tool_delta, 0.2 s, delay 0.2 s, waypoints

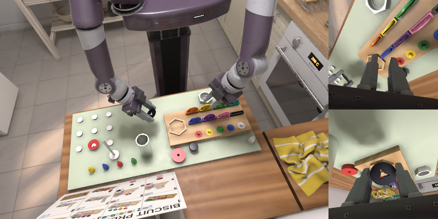R -93 664 396, 56 83 -6, 10 1 100, 45. L 134 614 406, -35 93 10, 61 31 -73, 22. Base. Camera 776, -5 85 53, 100 6 0

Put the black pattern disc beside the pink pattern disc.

R417514536500470501498 L444463512526484438500 B500500500
